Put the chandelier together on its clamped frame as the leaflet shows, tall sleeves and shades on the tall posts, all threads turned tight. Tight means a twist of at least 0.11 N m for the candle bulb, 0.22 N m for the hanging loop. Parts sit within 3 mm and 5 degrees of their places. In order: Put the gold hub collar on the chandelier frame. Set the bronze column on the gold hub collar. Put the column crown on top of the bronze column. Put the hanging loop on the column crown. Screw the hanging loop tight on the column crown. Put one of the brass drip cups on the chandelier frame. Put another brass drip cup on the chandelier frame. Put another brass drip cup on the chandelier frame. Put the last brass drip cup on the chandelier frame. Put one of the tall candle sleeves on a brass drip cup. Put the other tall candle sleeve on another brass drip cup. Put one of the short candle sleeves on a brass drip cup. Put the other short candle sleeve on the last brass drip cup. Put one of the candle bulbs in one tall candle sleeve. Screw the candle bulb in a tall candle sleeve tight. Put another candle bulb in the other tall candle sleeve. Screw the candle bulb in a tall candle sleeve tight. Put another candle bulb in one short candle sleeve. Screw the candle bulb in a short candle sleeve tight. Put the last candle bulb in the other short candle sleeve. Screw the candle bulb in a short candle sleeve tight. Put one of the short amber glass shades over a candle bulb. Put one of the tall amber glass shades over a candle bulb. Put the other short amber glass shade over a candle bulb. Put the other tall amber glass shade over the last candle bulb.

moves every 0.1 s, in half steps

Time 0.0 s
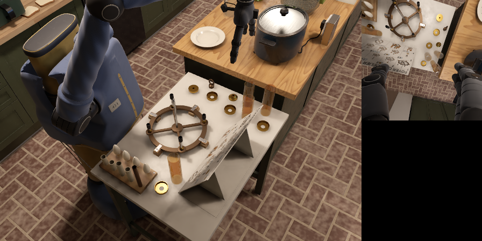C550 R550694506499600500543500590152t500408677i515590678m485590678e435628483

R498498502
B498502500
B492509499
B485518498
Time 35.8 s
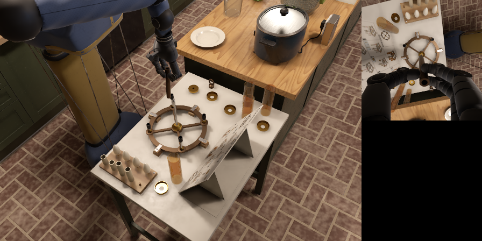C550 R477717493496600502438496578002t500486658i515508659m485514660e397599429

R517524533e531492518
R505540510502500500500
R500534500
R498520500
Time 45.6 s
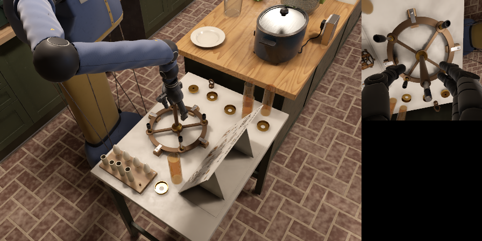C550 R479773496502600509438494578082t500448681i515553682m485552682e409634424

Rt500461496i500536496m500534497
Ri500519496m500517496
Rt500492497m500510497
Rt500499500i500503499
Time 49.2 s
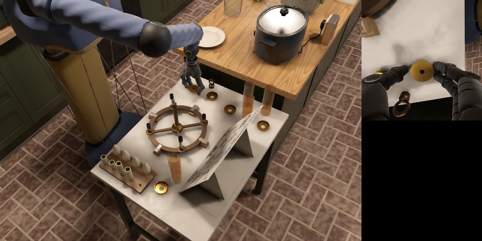C550 R500809566500600501437499578061t500457676i515541677m485541677e470663480

Ri500501501
Rm500502501
Rt500500501i500501502
R500508502t500504501i500496501m500496501
R498502502
R498498502t500505500
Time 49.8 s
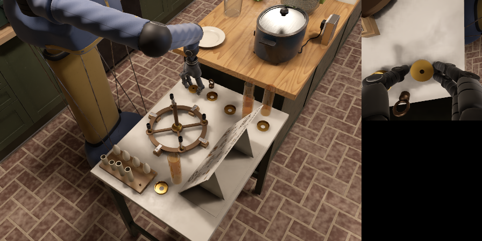C550 R500808566500600501437499578059t500459677i515540678m485540678e470663481

Rt500506500i500495500m500495500
Rt500506500i500495500m500495500
Rt500506500i500495500m500495500
Rt500506500i500495500m500495500
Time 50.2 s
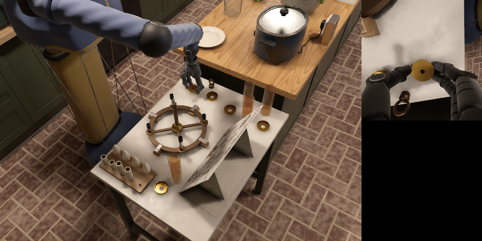C550 R500808566500600501438500578048t500466677i515535678m485536678e470663480

Rt500500499i500495500m500499500
Rt500503499i500499500m500498500
R500498500t500508498i500496499m500494499
R500486500t500513497i500493498m500491498
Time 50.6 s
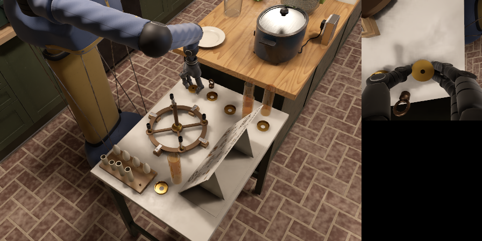C550 R500808566500600501438500578046t500467677i515534678m485536678e470663480

R500464502t500513497i500491498m500490498
R496432494i500491498m500489498e493450482
R488406477
R482390453e468414450
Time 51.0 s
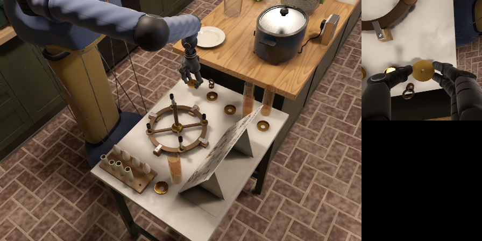C550 R499796564501600500438500578044t500468677i515534678m485536678e468653476

R477392436e453416435
R474398422e440418426
R471402414500498502500
R471406412
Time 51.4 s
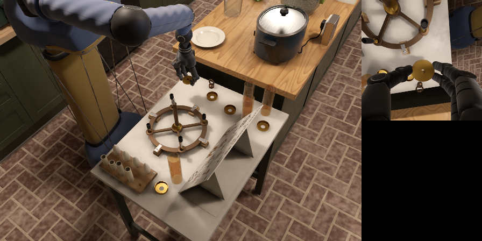C550 R494772546501600501437501578044t500468677i515534678m485536678e456635461

R469412412
R469414408e412434428
R469416404500498504500e407436431
R468420400e401444433
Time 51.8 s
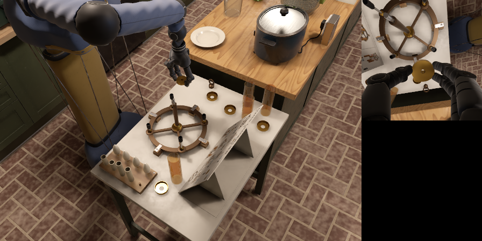C550 R487755526501600501436500577044t500468677i515534678m485536678e437621446

R466424400e397452438
R466430400e395460442
R467438404e400468449
R472458418
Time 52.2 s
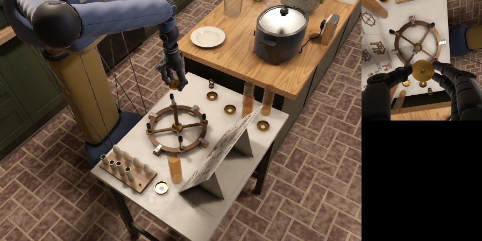C550 R480742505500600501436499577044t500468677i515534678m485536678e415612433

R479478433498500502500
R487506457
R495532480
R498540498
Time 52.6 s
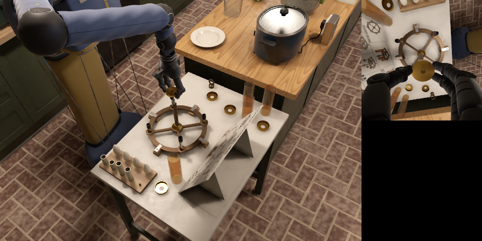C550 R478744497499600501436499577044t500468677i515534678m485536678e407614428

R498526504
R498510504
hold
hold
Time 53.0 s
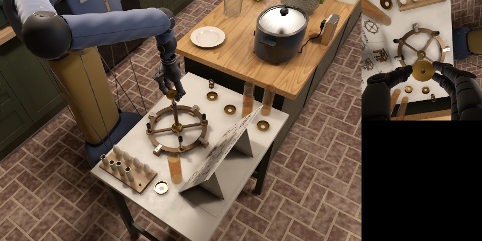C550 R478748497499600501436499577044t500468677i515534678m485536678e408616428

hold
hold
R502500502
R502504502502500500500e498504498
R502506500
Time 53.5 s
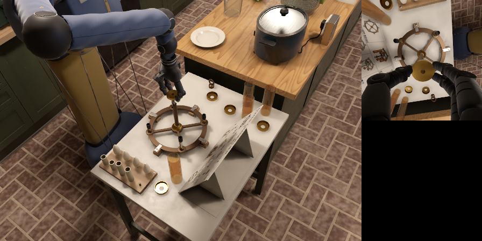C550 R478748497499600501436499577044t500468677i515534678m485536678e408616428

R502508502
R500510502
R498510502
R498508502
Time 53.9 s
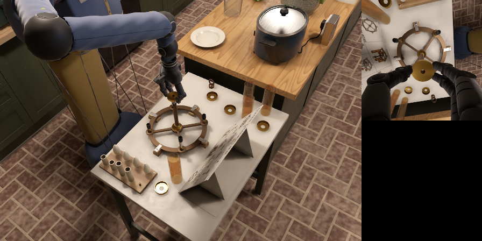C550 R479751496499600502436498577044t500468677i515534678m485536678e409618428

R498508504
R500508504
R500508502
R500508502
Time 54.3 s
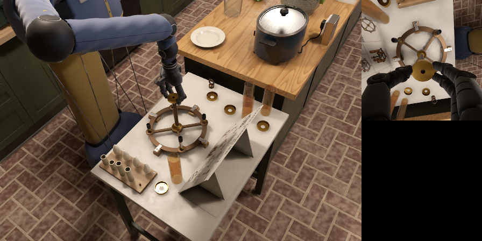C550 R479753496499600502436498577044t500468677i515534678m485536678e410619428

R498508502
R498510504
R498510504
R498508504
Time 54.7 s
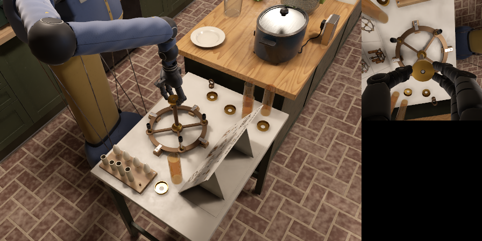C550 R479756496499600502436498577044t500468677i515534678m485536678e410621428

R498508502
R500508502
R500508502
R500508504
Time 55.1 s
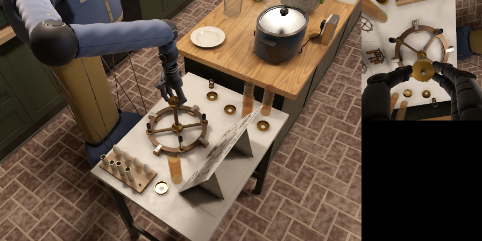C550 R479758496499600502436498577044t500468677i515534678m485536678e411623428

R498506504
R498496502
hold
hold
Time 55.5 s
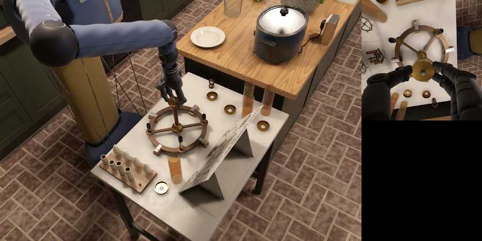C550 R479758496499600502436498577044t500468677i515534678m485536678e411623427

R500498504
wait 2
Rm500489497
Rt500505501i500498501m500495500
Rt500486506i500516505m500514505
Rt500459505i500534505m500535505
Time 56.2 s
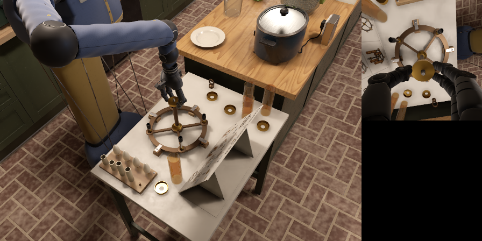C550 R479758496499600502436498577046t500467678i515535679m485536679e411623427

Rt500447499i500549500m500544500
Rt500459495i500539496m500534496
Ri500523495m500521495
Rt500492497m500513496
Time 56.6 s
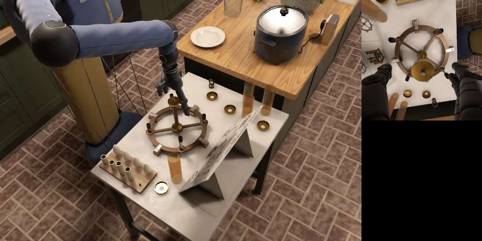C550 R479759496499600502436498577151t500412679i515587680m485583680e411623427

Rt500495498i500504498m500507498
R498496502t500500499i500499499m500499499
R498482504t500510499i500490499m500489500
R500464506t500511500i500489500m500488500
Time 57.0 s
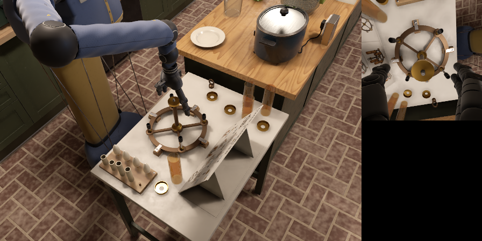C550 R479757496499600502436498577149t500413677i515585679m485584679e411623427

R512464523500498500500t500510499i500489499m500489499
R526476548t500508500i500489500m500489500
R544498575498498500500t500507500i500489500m500489500e576498544
R557518596498496500500t500506500i500488500m500488500e599510559
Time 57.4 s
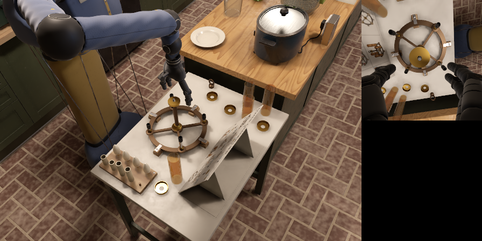C550 R484753505500600502435499576122t500425677i515570678m485569678e419620433

R564532606t500506500i500488500m500488500e607524566
R562536604500496500500t500507500i500488500m500488500e601534569
R560540602500496498500t500508500i500488500m500488500e593536569
R558544600500496498500t500509499i500488500m500488499e590540573
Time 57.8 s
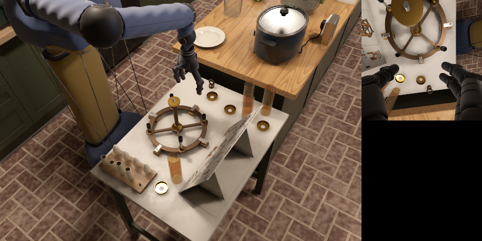C550 R497761526499600501433499574098t500434677i515555678m485554678e441625448

R558546600500496498500t500509499i500488495m500488493e586544576
R560548600500496498500t500510500i500488490m500488488e582544582
R560550600500494496500t500510500i500487483m500488484
R557554598t500510499i500495492m500496492
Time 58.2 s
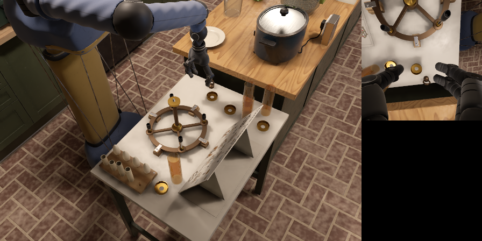C550 R510772547499600500431499572069t500446677i515538667m485537666e460634467

R557556594500496498500t500512492i500497493m500497494
R555560590500496498500t500512487i500498497e561554590
R548558581t500512486i500500499m500501500
R539554567500498496500t500507497i500498498m500497499
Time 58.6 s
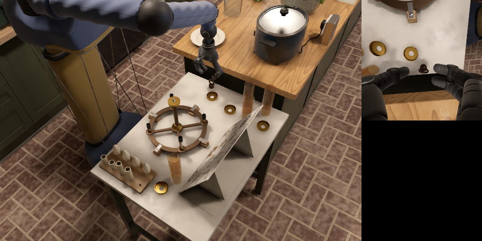C550 R522784566499600500429499570050t500462664i515534661m485534661e473644485

R526552546t500496505i500499499m500499500
R514544525500498498500t500498501m500499499
R505532508t500502494
R500518502t500505495i500497499m500497499
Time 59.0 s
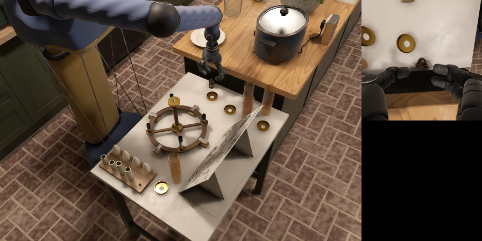C550 R525793572499600500428499569049t500462665i515533660m485533660e476652493

R498506500t500502495i500501500m500501500
Rt500500498i500501500m500501500
R500498502t500500498
hold
hold
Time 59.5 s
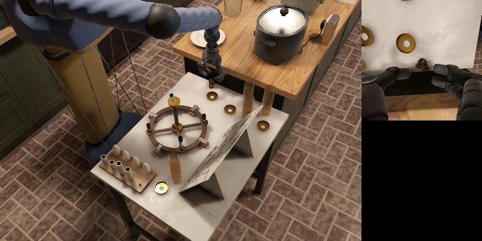C550 R526795572500600500428500569046t500465659i515534660m485534660e476653493

R498498502
hold
hold
R498498502
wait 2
R500518500
R500538500
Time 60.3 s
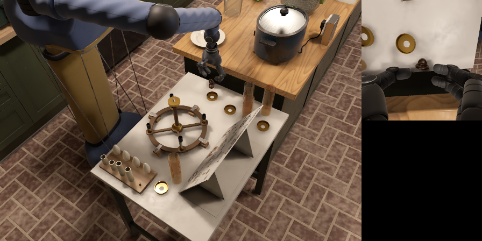C550 R525795572500600500428500569046t500465659i515534660m485534660e476654493

R500554500500498500500e503536510
R500558500
R500554502
R500544502
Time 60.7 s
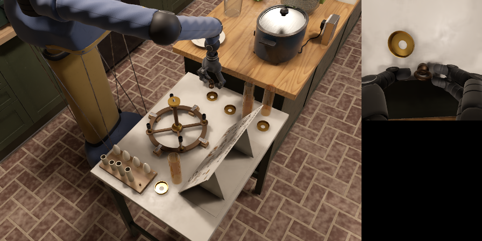C550 R525807571499600500427499569046t500465659i515534660m485534660e477662495

R498530502
R498516502
hold
hold
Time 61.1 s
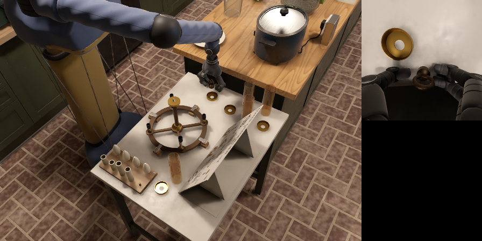C550 R526813571500600500427500569046t500465659i515534660m485534660e477666495

hold
hold
Rt500503500i500496500m500496500
Ri500495500m500495500
Rt500505500m500495500
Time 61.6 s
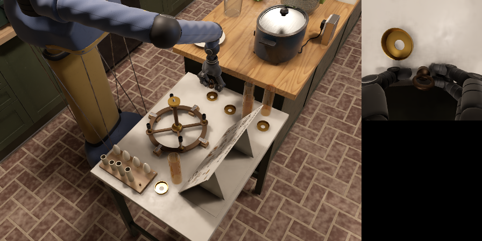C550 R526813571500600500427500569040t500468659i515530660m485530660e477666495

Rt500505500i500495500m500495500
Rt500504500i500495500m500495500
Rt500503500i500495500m500495500
Rt500503500i500495500m500495500
